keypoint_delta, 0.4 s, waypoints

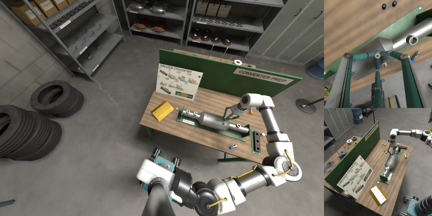R 527 850 337, -1 100 -1, 17 0 -99, 12, tips 0 -14 199, 11 6 199, -10 5 199. Base. Camera 992, -1 89 46, 100 1 0

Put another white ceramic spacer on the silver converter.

R501505500498501506500501497t500499500i501501500m499500500 B500500500
